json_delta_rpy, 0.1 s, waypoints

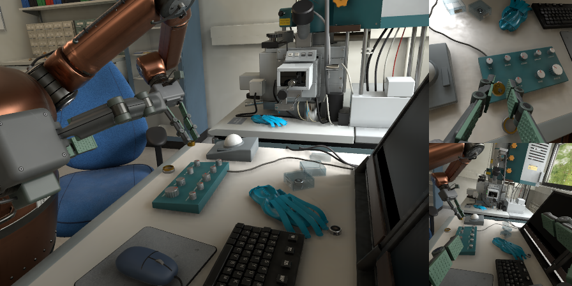R 535 -25 318, 16 98 -7, 89 -11 44, 138. L 374 491 117, 59 -30 -75, -44 -90 1, 23. Camera 812 -387 440, -35 87 -34, 93 35 -7

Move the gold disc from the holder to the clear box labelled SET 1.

{"right": {"position": {"x": 0.1, "y": -0.3, "z": 0.4}}, "left": {"position": {"x": 63.8, "y": 20.3, "z": 1.2}, "rotation": {"roll": 0.3, "pitch": -0.3, "yaw": 0.3}, "grip": 0.08}}
